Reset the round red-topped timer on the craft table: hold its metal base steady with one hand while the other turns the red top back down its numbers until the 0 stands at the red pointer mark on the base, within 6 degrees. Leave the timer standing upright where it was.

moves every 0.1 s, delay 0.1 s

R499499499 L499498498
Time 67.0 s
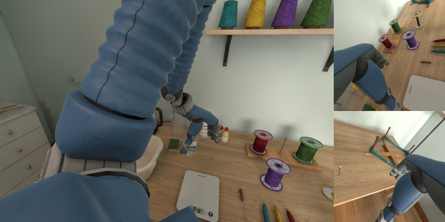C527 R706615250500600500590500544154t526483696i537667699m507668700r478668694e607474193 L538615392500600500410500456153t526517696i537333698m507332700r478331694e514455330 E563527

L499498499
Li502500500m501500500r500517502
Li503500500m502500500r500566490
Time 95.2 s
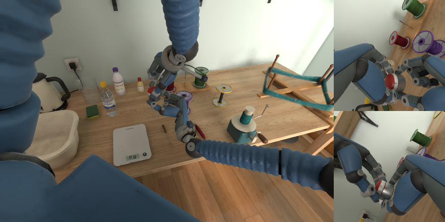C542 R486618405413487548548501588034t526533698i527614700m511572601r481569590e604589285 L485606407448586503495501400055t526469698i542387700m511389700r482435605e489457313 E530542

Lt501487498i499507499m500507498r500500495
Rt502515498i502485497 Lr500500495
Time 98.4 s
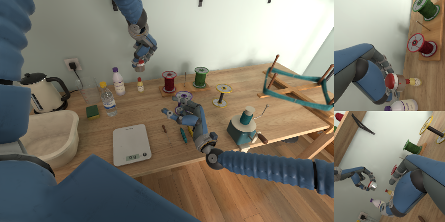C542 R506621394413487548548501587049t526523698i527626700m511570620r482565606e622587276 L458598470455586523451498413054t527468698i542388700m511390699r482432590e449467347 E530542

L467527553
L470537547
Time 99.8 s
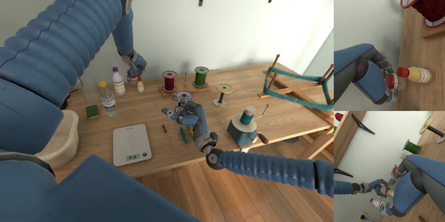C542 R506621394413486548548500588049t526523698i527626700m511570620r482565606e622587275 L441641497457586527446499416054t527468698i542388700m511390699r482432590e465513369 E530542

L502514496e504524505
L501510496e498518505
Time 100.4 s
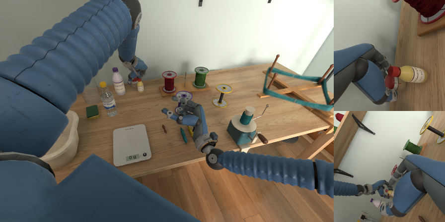C542 R506621394413486548548500588049t526523698i527626700m511570620r482565606e622587275 L441646498457586528446500416054t527469698i542388700m511390699r482432590e468518370 E530542

Lt500489499m500505499r500499499
L500499495t500496500i500503500m500502500r500499500
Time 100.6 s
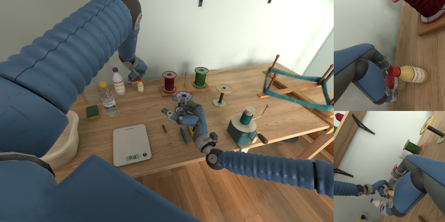C542 R506621394413486548548500588049t526523698i527626700m511570620r482565606e622587275 L441646498457586528446500416054t526469698i542388700m511390699r482432590e468518370 E530542

Lt500501500i500499500m500499500r500501500
L500498495t500501500i500498500m500498500r500501501
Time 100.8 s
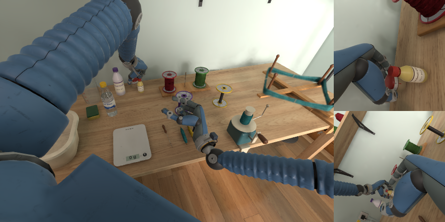C542 R506621394413486548548500588049t526523698i527626700m511570620r482565606e622587275 L441646497457586528446500416055t526470698i542388700m511390700r482431590e468518370 E530542

L500498495t500502500i500496500m500497500
L500496495t500503500i500496500m500496500
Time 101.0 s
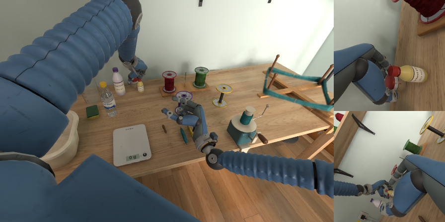C542 R506621394413486548548500588049t526523698i527626700m511570620r482565606e622587275 L441646497457586528446500416058t526471698i542386700m511388700r482432591e468518370 E530542

L501491495t500508500i500490500m500488500r500502506
L501484495t500506500r500503510
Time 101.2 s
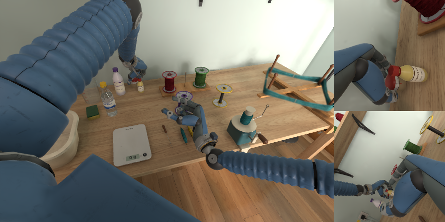C542 R506621394413486548548500588049t526523698i527626700m511570620r482565606e622587275 L441645497457586528446500416065t526474698i542382700m511384700r482433592e468517370 E530542

L501473494t500501500r500503510
L500464493r500501509
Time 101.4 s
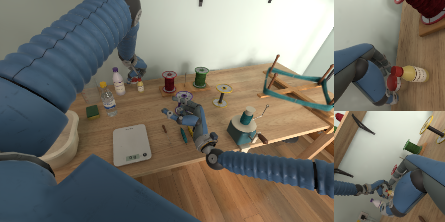C542 R506621394413486548548500588049t526523698i527626700m511570620r482565606e622587275 L441642497457586528446500416075t526477698i542376700m511377700r482435600e467514369 E530542

L500458492t500497500
L500456491r500500504
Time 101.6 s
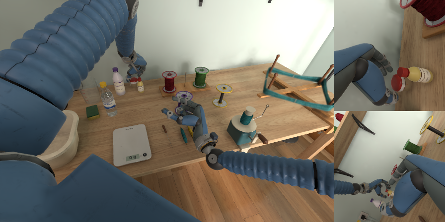C542 R506621394413486548548500588049t526523698i527626700m511570620r482565606e622587275 L441635497457586528446500416073t526475698i542376700m511376700r482435604e465508368 E530542

L500456491e471468494
L502450490e494472489
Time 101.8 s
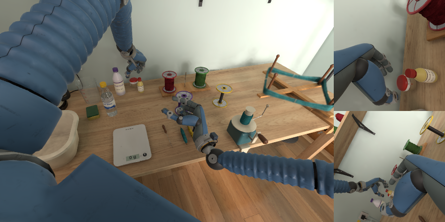C542 R506621394413486548548500588049t526523698i527626700m511570620r482565606e622587275 L441628497457586528446500416072t526474698i542376700m511376700r482436606e460501367 E530542

L503444486e515474484
L505444481500499499500
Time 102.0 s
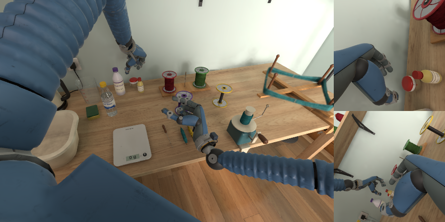C542 R506621394413486548548500588049t526523698i527626700m511570620r482565606e622587275 L442620496457586528446500416072t526474698i542376700m511376700r482436606e458494364 E530542

R501497498 L506449478
L506463477
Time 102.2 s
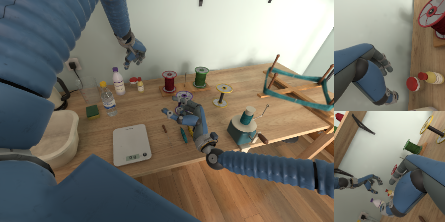C542 R506621394413486548548500588049t526523698i527626700m511570620r482565606e622587275 L443611493457586528446501416072t526474698i542376700m511376700r482436606e461488360 E530542

L505476479
R500499499 L503488485
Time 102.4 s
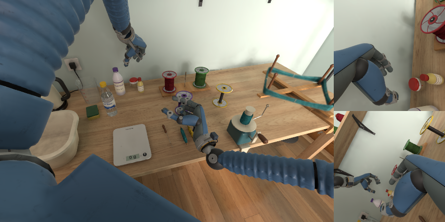C542 R506621394413486548548500588049t526523698i527626700m511570620r482565606e622587276 L444606490458586528446501416072t526474698i542376700m511376700r482436606e463483357 E530542

hold
hold
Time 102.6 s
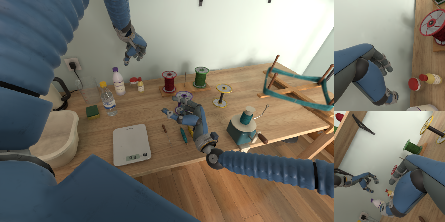C542 R506621394413486548548500588049t526523698i527626700m511570620r482565606e622587276 L445605489457586528446501416072t526474698i542376700m511376700r482436606e464482355 E530542

hold
hold
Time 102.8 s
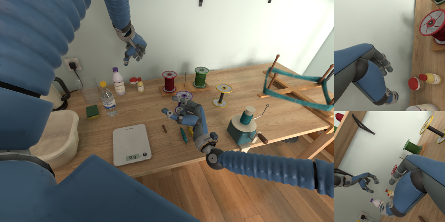C542 R506621394413486548548500588049t526523698i527626700m511570620r482565606e622587275 L445605489457586528446500416072t526474698i542376700m511376700r482436606e465483355 E530542

L499498496
hold
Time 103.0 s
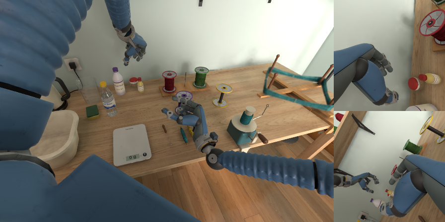C542 R506621394413486548548500588049t526523698i527626700m511570620r482565606e622587275 L445605488457586527446500416072t526474698i542376700m511376700r482436606e465483355 E530542

hold
hold
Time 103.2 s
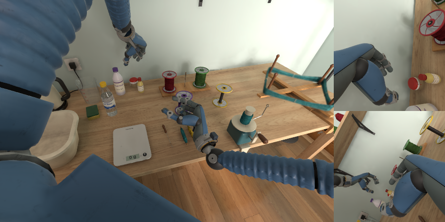C542 R506621394413486548548500588049t526523698i527626700m511570620r482565606e622587275 L445605488457586527446500416072t526474698i542376700m511376700r482436606e465483355 E530542

hold
hold
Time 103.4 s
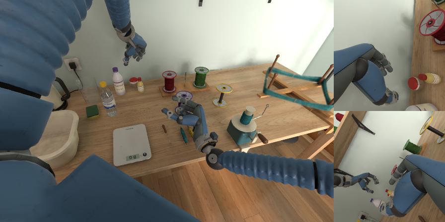C542 R506621394413486548548500588049t526523698i527626700m511570620r482565606e622587275 L445605488457586527446500416072t526474698i542376700m511376700r482436606e465483355 E530542

hold
hold
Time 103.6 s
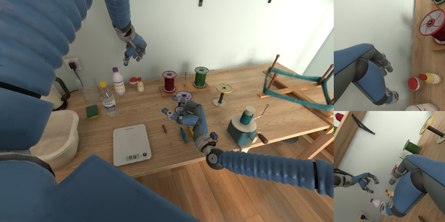C542 R506621394413486548548500588049t526523698i527626700m511570620r482565606e622587275 L445605488457586527446500416072t526474698i542376700m511376700r482436606e465483355 E530542

hold
hold
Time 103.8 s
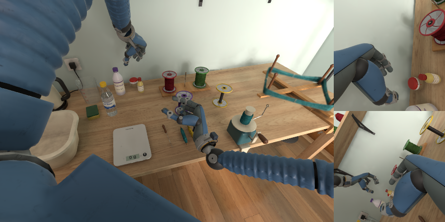C542 R506621394413486548548500588049t526523698i527626700m511570620r482565606e622587275 L445605488457586527446500416072t526474698i542376700m511376700r482436606e465483355 E530542

done
